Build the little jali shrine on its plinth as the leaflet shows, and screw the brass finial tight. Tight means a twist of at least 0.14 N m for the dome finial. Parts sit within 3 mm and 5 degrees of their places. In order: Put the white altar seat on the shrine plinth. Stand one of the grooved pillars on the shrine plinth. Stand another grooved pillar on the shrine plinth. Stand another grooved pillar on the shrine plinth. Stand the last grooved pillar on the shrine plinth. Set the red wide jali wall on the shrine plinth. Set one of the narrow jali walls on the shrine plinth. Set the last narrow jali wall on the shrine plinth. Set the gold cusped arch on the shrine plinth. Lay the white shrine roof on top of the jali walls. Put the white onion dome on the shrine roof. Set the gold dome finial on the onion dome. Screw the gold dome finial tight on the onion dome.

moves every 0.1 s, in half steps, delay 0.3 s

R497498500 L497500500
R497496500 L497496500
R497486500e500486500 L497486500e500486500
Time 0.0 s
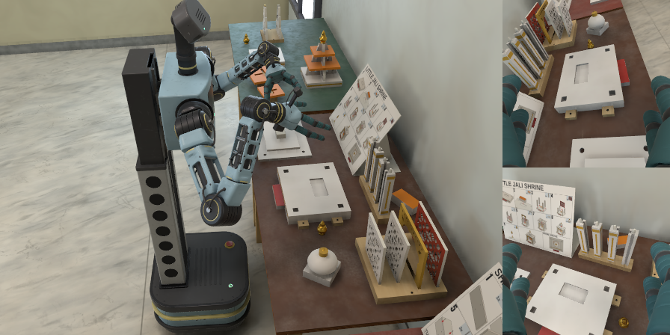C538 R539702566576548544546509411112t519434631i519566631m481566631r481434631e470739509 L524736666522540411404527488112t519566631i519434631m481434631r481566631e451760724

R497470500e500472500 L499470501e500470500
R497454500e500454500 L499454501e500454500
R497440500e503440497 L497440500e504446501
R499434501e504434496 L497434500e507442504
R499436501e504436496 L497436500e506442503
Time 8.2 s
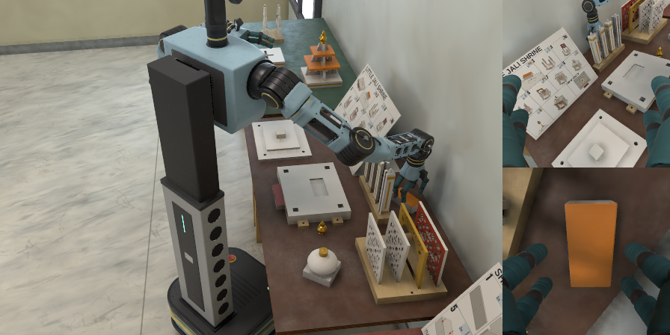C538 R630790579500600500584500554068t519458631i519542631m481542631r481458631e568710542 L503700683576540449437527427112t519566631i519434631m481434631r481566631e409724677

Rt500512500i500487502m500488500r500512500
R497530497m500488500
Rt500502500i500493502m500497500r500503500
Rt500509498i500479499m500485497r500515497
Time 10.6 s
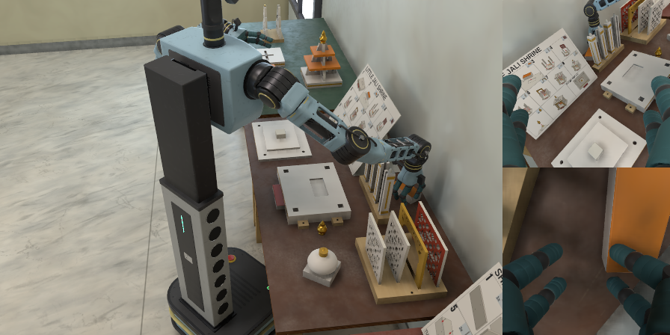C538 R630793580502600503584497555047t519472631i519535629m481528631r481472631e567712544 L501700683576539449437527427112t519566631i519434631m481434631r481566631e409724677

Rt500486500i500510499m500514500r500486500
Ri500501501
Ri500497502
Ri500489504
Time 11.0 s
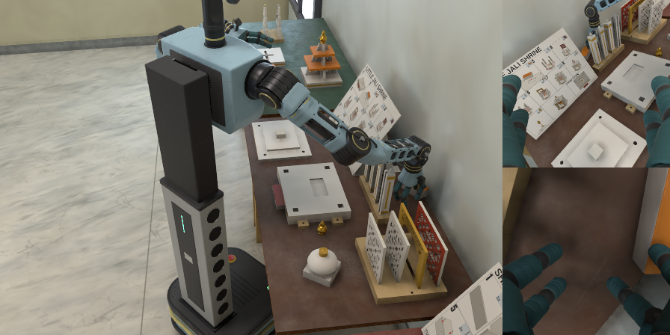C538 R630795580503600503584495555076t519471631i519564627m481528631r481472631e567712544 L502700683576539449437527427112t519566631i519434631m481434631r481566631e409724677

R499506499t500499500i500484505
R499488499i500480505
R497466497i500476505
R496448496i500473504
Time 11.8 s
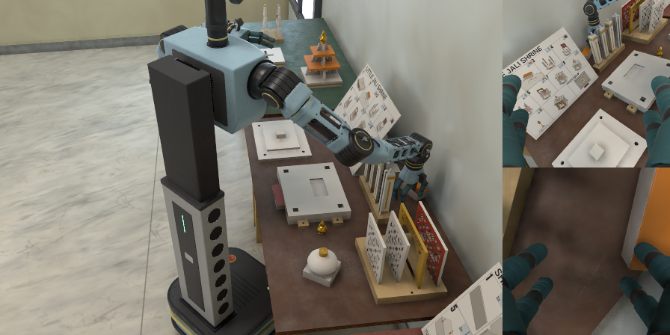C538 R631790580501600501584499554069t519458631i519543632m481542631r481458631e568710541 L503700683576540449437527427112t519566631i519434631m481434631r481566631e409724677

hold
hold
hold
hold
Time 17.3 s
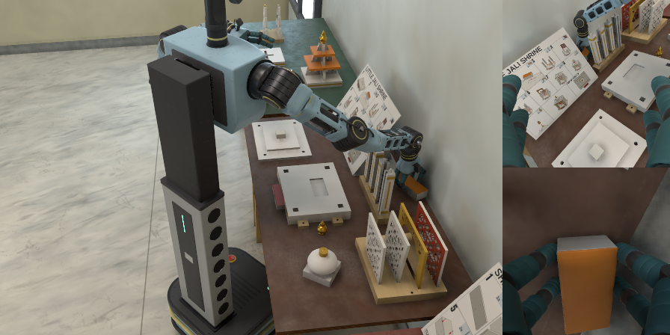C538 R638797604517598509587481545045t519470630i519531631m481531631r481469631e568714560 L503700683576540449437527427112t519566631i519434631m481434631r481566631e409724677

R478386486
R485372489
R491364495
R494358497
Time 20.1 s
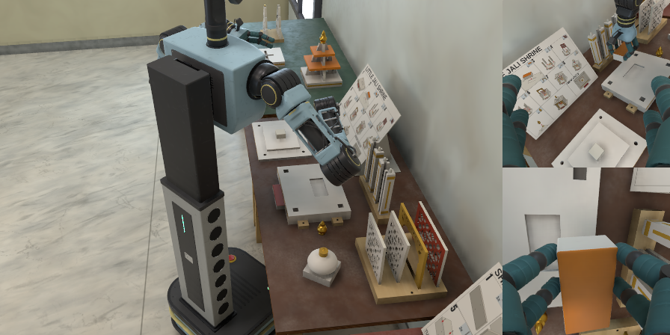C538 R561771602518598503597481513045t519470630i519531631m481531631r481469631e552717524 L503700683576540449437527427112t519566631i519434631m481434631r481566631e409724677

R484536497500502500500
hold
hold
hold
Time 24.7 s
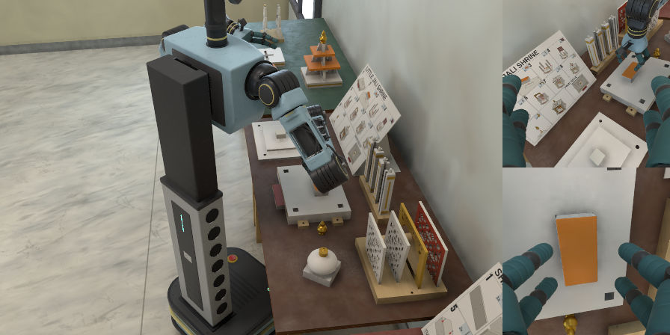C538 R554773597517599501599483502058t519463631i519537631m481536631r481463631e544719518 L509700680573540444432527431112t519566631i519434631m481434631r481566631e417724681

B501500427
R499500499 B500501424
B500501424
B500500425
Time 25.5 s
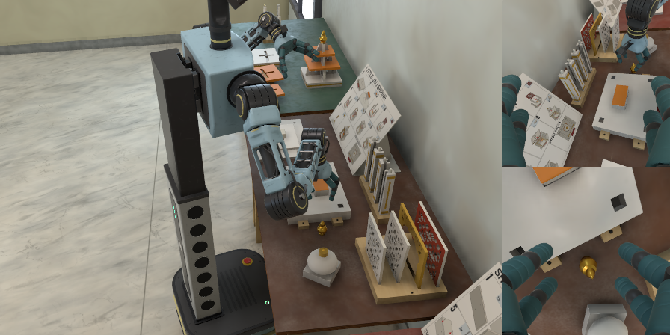C538 R549773558516599494591483462058t519463631i519537631m481536631r481463631e508719490 L542700653543540419410527465112t519566631i519434631m481434631r481566631e460724691

B500500461
B500500473
B500500486
hold
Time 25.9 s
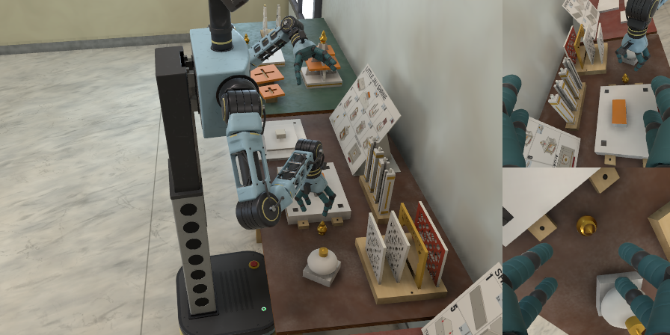C538 R543773544515599492583483447058t519463631i519537631m481536631r481463631e493719484 L552700638529540413406527481112t519566631i519434631m481434631r481566631e476724690

hold
hold
hold
hold
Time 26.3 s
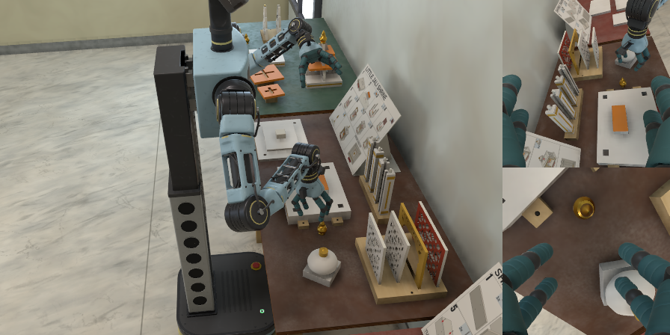C538 R542773541514599491581483444058t519463631i519537631m481536631r481463631e490719483 L554700635526540412405527484112t519566631i519434631m481434631r481566631e479724690

R519480506507494498500t500506499i500495500m500495500r500506500 L500512521502496504500
R539458514515488498500t500511499r500510500 L501526547503490511500
R561430522527482497500t500507500i500495500r500505500 L503544578505484518500
R574412526535476497500t500505500i500495500m500495500r500505500 L505554599507478522500
R581400530539472495500t500502500i500495500m500495500r500504500 L506562613510476525500
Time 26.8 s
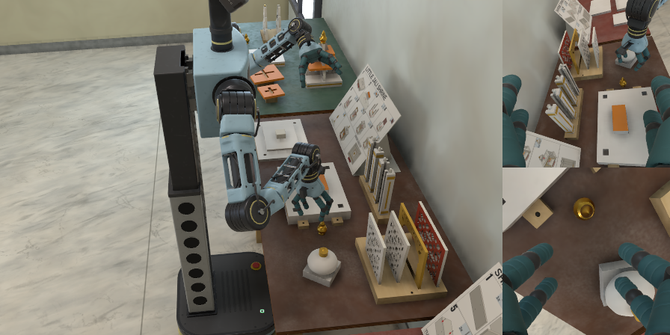C538 R543772542515599493582484445053t519465631i519535631m481535631r481465631e491718483 L554701637526540412405526483112t519566631i519434631m481434631r481566631e477724690

R582394531542470495500t500502500i500495500 L505566617510474528500
R587394532542470495500t500503500m500496500r500504500 L505566617510474528500
R589398532542470495500t500508499i500489498m500489498r500512498 L504564612510474528500
R591408534544472494500t500502499i500496499m500496499r500504499 L505554596510478522500
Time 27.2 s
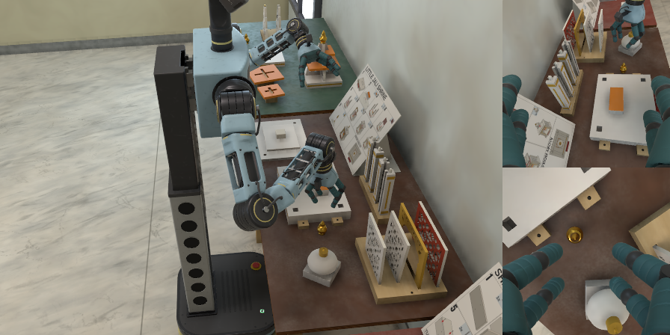C538 R555758547516598514589492454041t519472631i519529631m481529631r481472631e498716482 L555710653531547417405515473112t519566631i519434631m481434631r481566631e471722693

R591424534544472494500t500498500i500501500m500501500r500498500 L504542576508484518500
R589444532544472494500i500504501m500504501 L501526547506490511500
R589464532544470494500
R591480531544470494500
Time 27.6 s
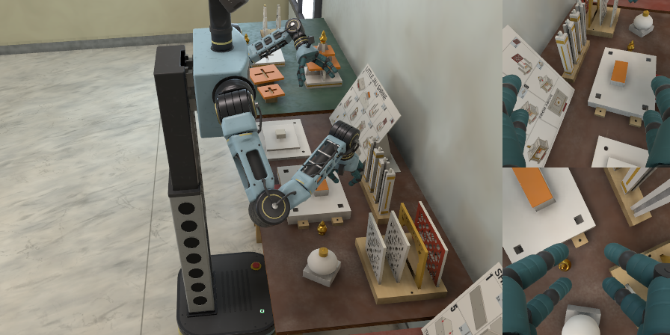C538 R570742553513591539595500469029t519477630i519522630m481522630r481479630e507716486 L556720670534555424408503461112t519566631i519434631m481434631r481566631e468719696

R592492532544470494500
R591500534544472494500
R591508534542472495500
R587530532539474495500
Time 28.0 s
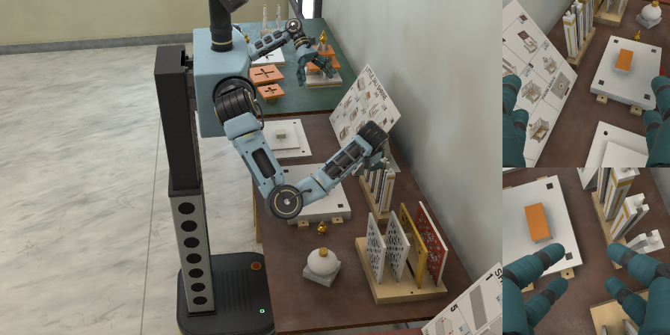C538 R583736558507581559599503484036t519474631i519526631m481526631r481474631e515717492 L557723674535557426409500458112t519566631i519434631m481434631r481566631e468718697

R578554530535476494500
R555570523527484494500
R529572516
R510554507506496497500
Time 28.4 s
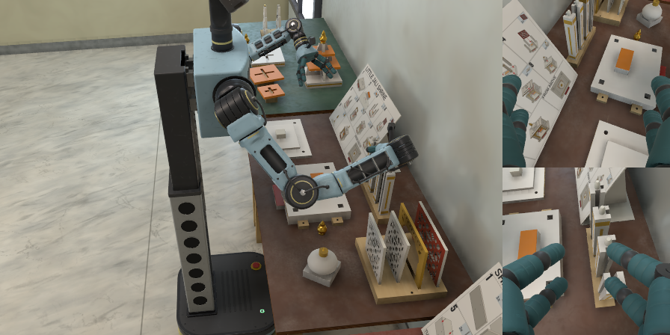C538 R600738564496562579600503503037t519473631i519526631m481526631r481473631e529715506 L557723675535558426409500458112t519566631i519434631m481434631r481566631e468718697

hold
R497512497499500499500
hold
hold
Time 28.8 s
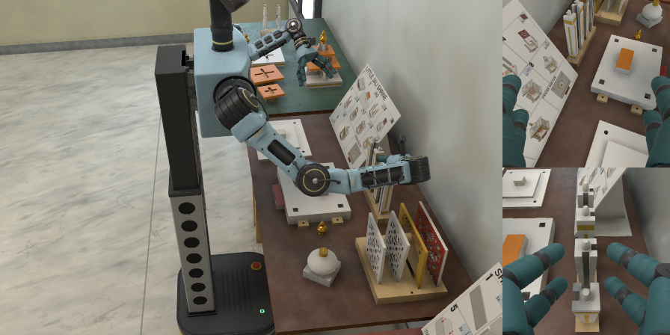C538 R605748567492554584600500510037t519473631i519526631m481526631r481473631e533714513 L557723675535558426409500458112t519566631i519434631m481434631r481566631e468718697

hold
hold
hold
R497498497 L497498497
hold
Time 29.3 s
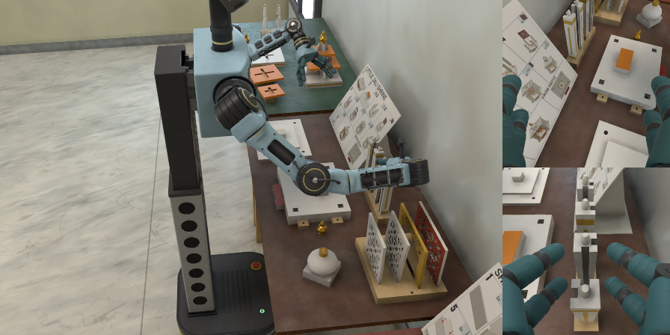C538 R605748567492554584600500509037t519473631i519526631m481526631r481473631e533714513 L557723674535557426409500458112t519566631i519434631m481434631r481566631e468718697

hold
R496510513
R494524527
R495534538
R495536541
R494534540
R493530534
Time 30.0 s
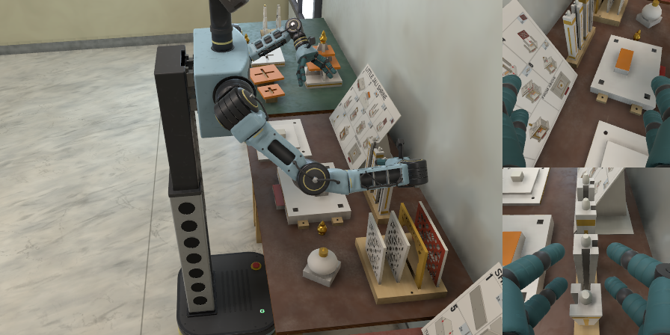C538 R605752570492554584600500509037t519473631i519526631m481526631r481473631e533715515 L557723674535558426409500458112t519566631i519434631m481434631r481566631e468718697

R494522524
R495512514
R497506506
hold
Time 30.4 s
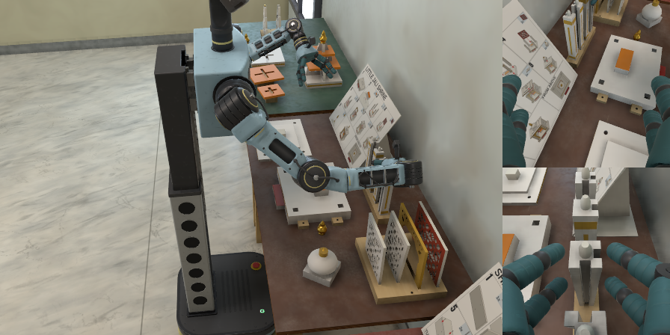C538 R604757576492554584600500509037t519473631i519526631m481526631r481473631e534716518 L557723675535557426409500458112t519566631i519434631m481434631r481566631e468718697

hold
R499498499t500504500i500495500m500495500r500504500
hold
Rt500504500r500504500
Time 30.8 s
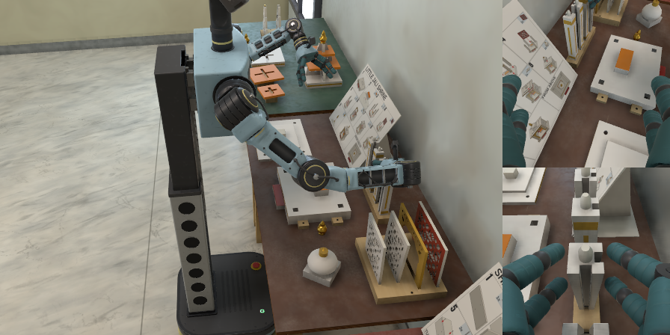C538 R604758577492554584600500509037t519473631i519526631m481526631r481473631e534716519 L557723674535557426409500458112t519566631i519434631m481434631r481566631e468718697

Rt500504500i500495500m500495500r500504500
Rt500504500r500504500
Rt500504500r500504500
Rt500503499i500494498m500494498r500506499
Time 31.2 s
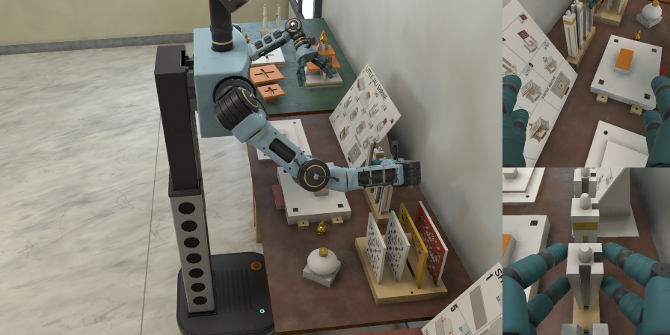C538 R604758578492554584600500509026t519479631i519521631m481520631r481478631e534716519 L557723674535557426409500458112t519566631i519434631m481434631r481566631e468718697

Rt500511496i500480492m500480492r500518493
Rt500519492i500469485m500470485r500529486
hold
Ri500472487m500472487r500527487
Rt500517493m500473487
hold
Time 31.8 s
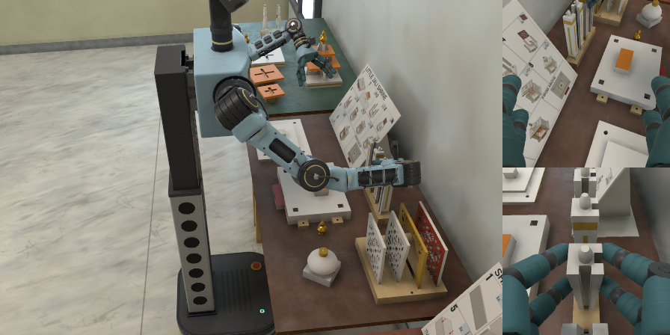C538 R604758577492554583600500509022t519481630i519519630m481518630r481480630e534716519 L557723674535557426409500458112t519566631i519434631m481434631r481566631e468718697

hold
R497478497
R497458497
R499436499
R497420500
R499400499
R496380499501500501500
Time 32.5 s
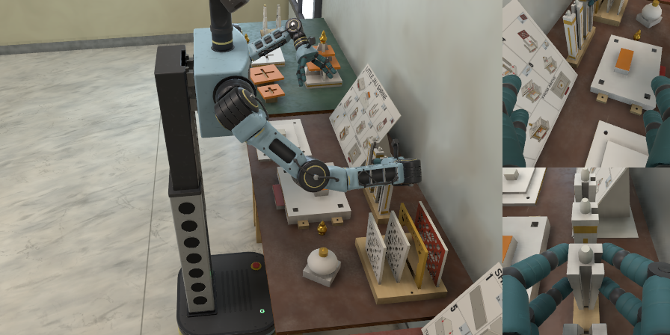C538 R604754577492555583600500509022t519481630i519519630m481518630r481480630e533716518 L557723674535557426409500458112t519566631i519434631m481434631r481566631e468718697

R497366497
R496358499
R494356500
R485358505
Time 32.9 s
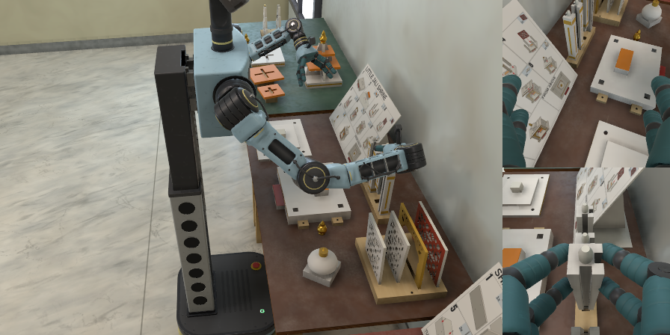C538 R604738578493555583600500509022t519481630i519519630m481518630r481480630e534714515 L557723674535557426409500458112t519566631i519434631m481434631r481566631e468718697

R463374517
R434394532e498496487
R406428547
R385458558
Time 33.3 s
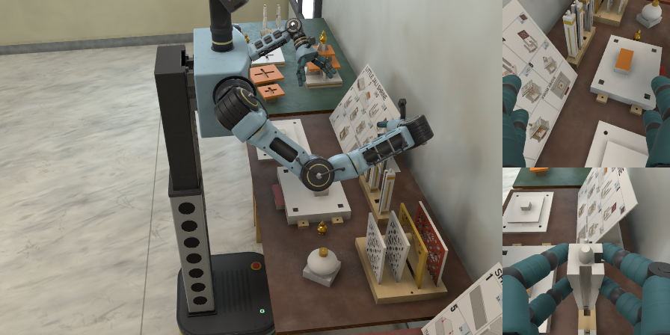C538 R603715578493555583600500509022t519481630i519519630m481518630r481480630e537709513 L557723674535557426409500458112t519566631i519434631m481434631r481566631e468718697

R376484566
R372496567
R372508567
R373520566
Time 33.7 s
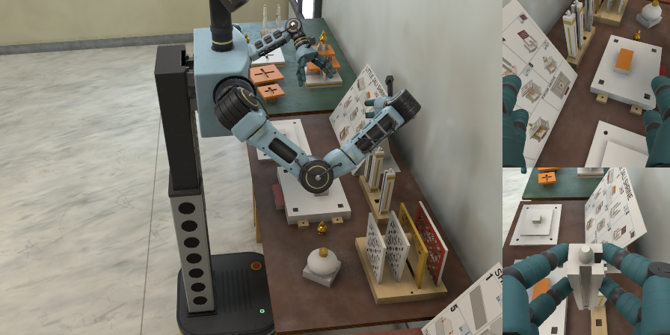C538 R589703586493555583600500508022t519481630i519519630m481518630r481480630e533714511 L557723674534557426409500458112t519566631i519434631m481434631r481566631e468718697

R379538563
R383556561
R390572557
R395584553
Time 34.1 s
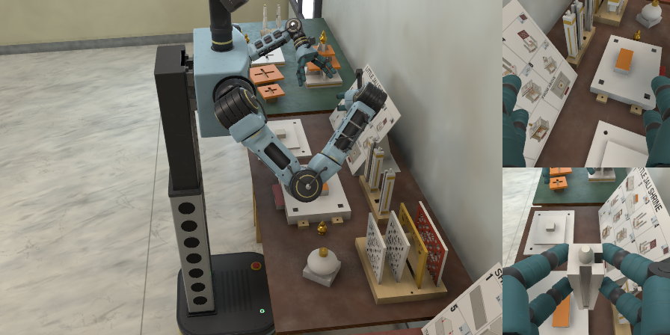C538 R569705597493555583600500508022t519481630i519519630m481518630r481481630e525721511 L557723675534557426409500458112t519566631i519434631m481434631r481566631e468718697

R399590549
R402592549
R402592549
R402592549
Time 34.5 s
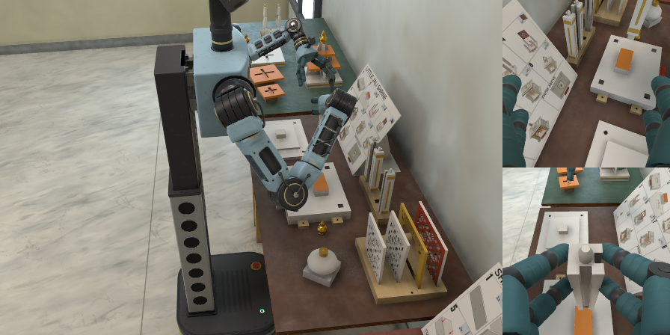C538 R551717607493555584600500508022t519481630i519519630m481518630r481481630e513728510 L557723675534557426409500458112t519566631i519434631m481434631r481566631e468718697

R405592546
R412590544
R432582533
R456570519
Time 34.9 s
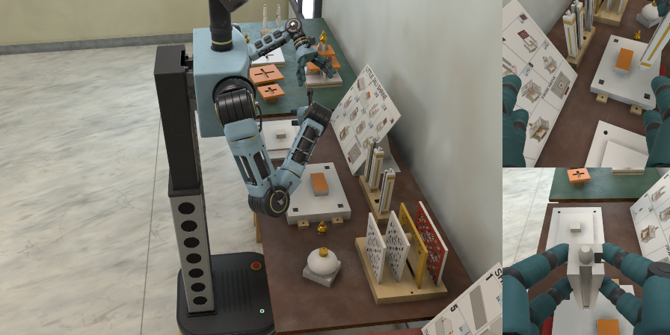C538 R536732615493554584600500509022t519481630i519519631m481518630r481481630e500733510 L557723675534557426409500458112t519566631i519434631m481434631r481566631e468718697

R478548507
R490526499
hold
hold
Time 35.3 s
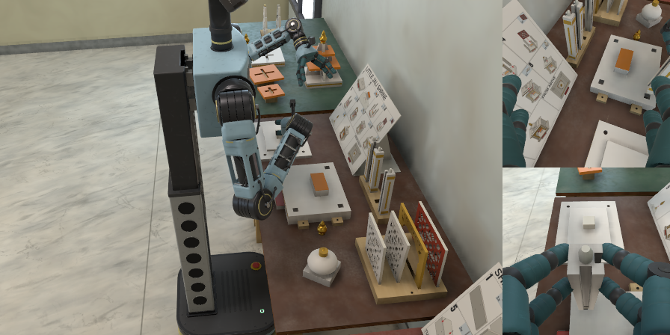C538 R526745620492554584600500509022t519481630i519519630m481518630r481481630e492734510 L556723675535557426409500458112t519566631i519434631m481434631r481566631e468718697

hold
hold
R497506500499500499500
R497514500
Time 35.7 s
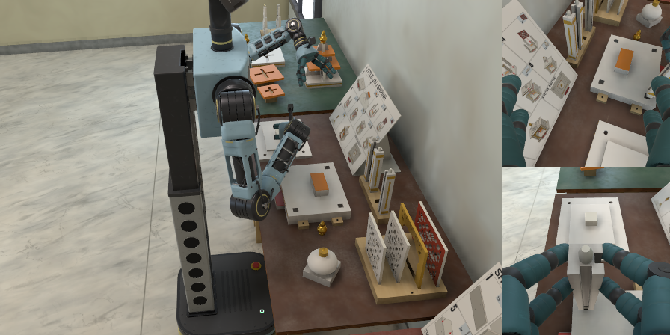C538 R525747620492554584600500509022t519481630i519519631m481518630r481481630e492734510 L557723675535557426409500458112t519566631i519434631m481434631r481566631e468718697

R497518500
R497520500
R499520499
R497522497
R498526496
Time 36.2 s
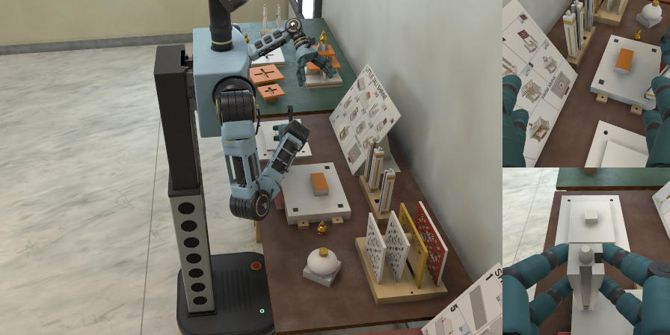C538 R525750621493555583600500509022t519481630i519519631m481518630r481481630e491735510 L557723675535557426409500458112t519566631i519434631m481434631r481566631e468718697

R497524497
R499518499
hold
hold
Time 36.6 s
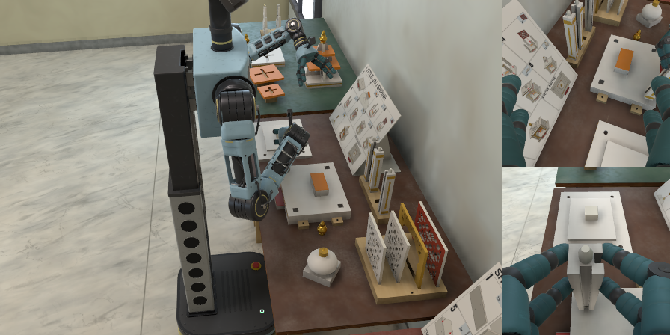C538 R525754621493555583600500509022t519481630i519519630m481518630r481481630e491735510 L557723675535557426409500458112t519566631i519434631m481434631r481566631e468718697

hold
R499502499t500513495i500478490m500478491r500521491
R499500499t500504499i500492498m500492498r500507498
Rt500499500i500501500m500501500r500499500
Rt500497500i500503500m500503500r500497500
Rt500496500i500505500m500505500r500495500
hold
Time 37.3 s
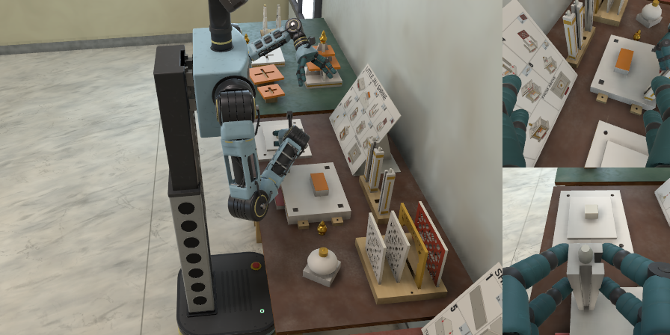C538 R525755621493555583600500509024t519479630i519520631m481519631r481479630e490735510 L557723675535557426409500458112t519566631i519434631m481434631r481566631e468718697

Ri500504500m500504500
Rt500498500i500503500m500503500
Ri500503500r500499500
Rt500498500m500502500r500499500
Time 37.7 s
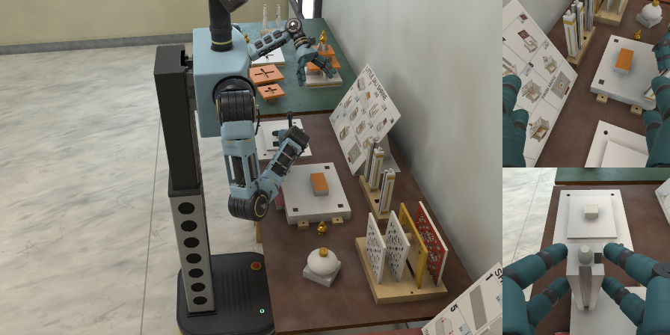C538 R525755621493555583600500509032t519476630i519524631m481524631r481475630e490735510 L557723675535557426409500458112t519566631i519434631m481434631r481566631e468718697

R499484499t500498500 L495500493496498502500t500488500i500512500m500512500r500488500
R499458499t500499500 L494502486488498508500
R501432493t500499500 L489506476478496515500t500489500i500511500m500511500r500489500
R503418481501502499500t500500501 L484510470470494521500t500489499i500510499m500510499r500490499e498520479
R521420465500508500500 L481514461465492527500t500489500i500511500m500511500r500489500
R548434444500516500500 L479514457462492530500t500489500i500511500m500511500r500489500
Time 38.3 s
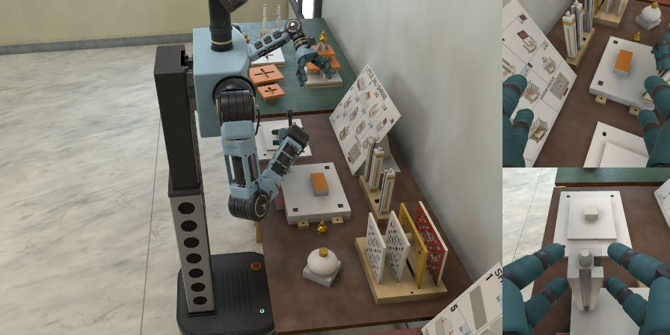C538 R525751621493555583600500509037t519473630i519527631m481527631r481474630e491735510 L556723673534555424410496457096t519555631i519444632m481444632r481556632e468719696

R577450427500522500500 L479514457459492530500t500488500i500512500m500512500r500488500
R595460416500526500500r500499501 L479514457459492530500t500488500i500512500m500512500r500489500
R602464408500526500500e513480458 L481514458459492530500t500488500i500511500m500511500r500489500
R601466403500526500500e510478456 L481512458459492530500t500489500i500512500m500512500r500488500
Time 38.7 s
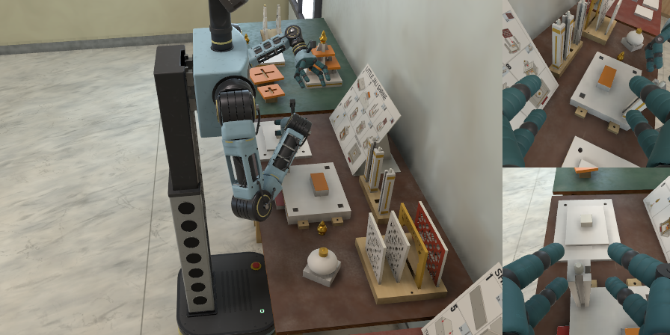C538 R530739615497555583600500503038t519473631i519527631m481527631r481474630e494733506 L553725668530544415414474456072t519543631i519455631m481455631r481545631e466722691

R594468393500524500500e505474450 L483510463459492530500t500495500i500510500m500510500r500489500
R586468384499524499500 L485506465461492532500t500496500i500505500m500505500r500495500
R576470377499524499500 L488502468461492532500
R567470372499524499500 L489502471462492530500t500494499i500507499m500507499r500494499
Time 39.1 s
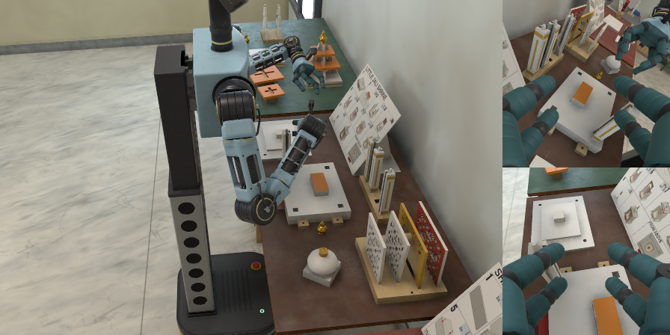C538 R547733600509555583599500489038t519473631i519527631m481527631r481473631e496729499 L551727661528528408422450461045t519529631i519468631m481468631r481532631e463726686

R556470367500524500500 L489502471461492532500t500499500i500501500m500501500r500499500
R545470363500524500500 L490502472461492532500i500501500m500501500r500498500
R537468361500524500500e448462453 L492500474461492532500i500499500m500499500
R528468358499526499500e441468463 L492500476461492532500
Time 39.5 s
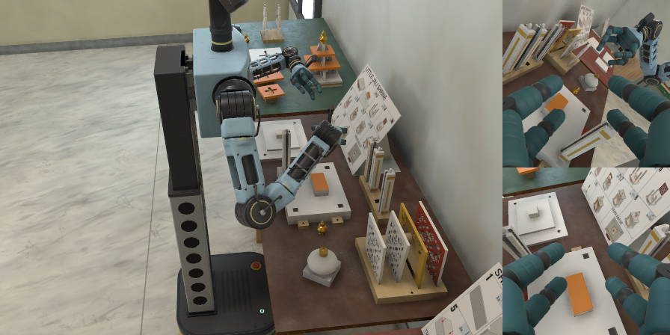C538 R560729581520556581597500476038t519473631i519527631m481527631r481473631e493723488 L549728656529512405435430471035t519525631i519473631m481473631r481527631e461728682

R518466357499528499500e436474475 L495498479461494532500
R510464358497528500500e434480481 L496498480461494532500
R503462357499530501500e436488493 L499496483461494532500
R498458358499534501500 L499496486462494533500
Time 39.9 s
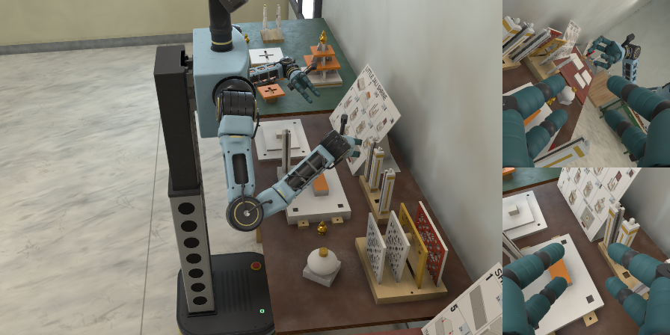C538 R566724561529556578594500465038t519473631i519527631m481527631r481473631e487718483 L548727652532498405448416484036t519526631i519473631m481473631r481526631e459730678

R493454359499538501500 L499496486462494533500
R490450362497540500500 L499496486462494533500
R497450366497540500500 L501496487461494532500
R510452369497538500500 L505496491461494532500
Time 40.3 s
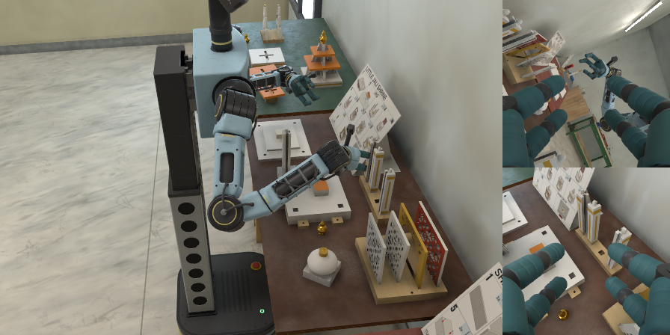C538 R567717535543556571585500448038t519473631i519527631m481527631r481473631e474716481 L548727649537482409467406505036t519526631i519473631m481473631r481526631e455731672

R524460381499534501500 L508496494461496532500
R528468401499528501500 L510498495461496532500
R523478429 L510498495459496533500
R514488461500510500500 L508498497459496533500
